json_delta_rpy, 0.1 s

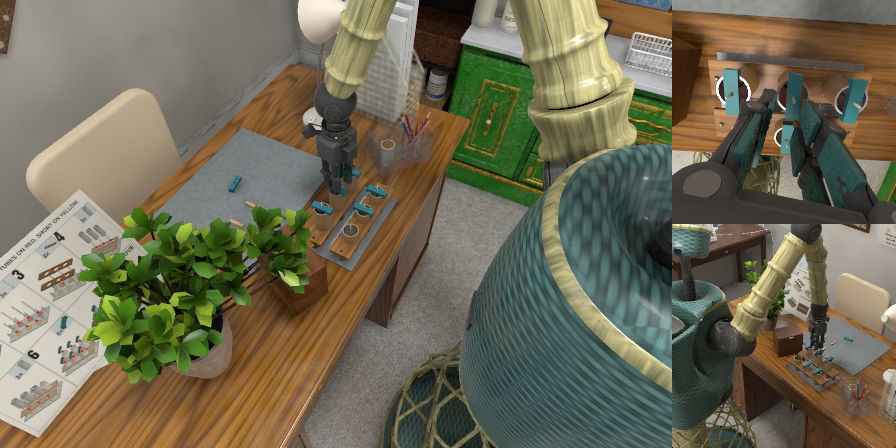R 536 -329 175, 0 0 -100, -41 -91 0, 26. Base. Camera 296 335 942, 21 -56 -80, -95 -32 -3

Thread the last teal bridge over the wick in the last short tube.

{"arm": {"position": {"x": 19.6, "y": -1.5, "z": -1.3}, "rotation": {"roll": -0.1, "pitch": -0.1, "yaw": -4.0}, "grip": 0.26}}
